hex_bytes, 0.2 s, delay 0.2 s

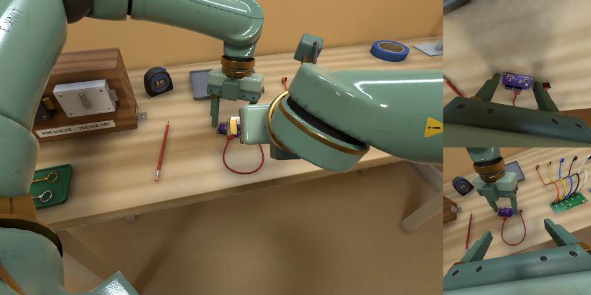R 76 269 295, -5 71 71, 100 0 7, 110. L 23 369 414, -7 97 -25, 95 -1 -31, 70. Camera 384, 0 73 68, 100 0 0

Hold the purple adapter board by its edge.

8008008008008008000007CA7FF6E68008008004F2
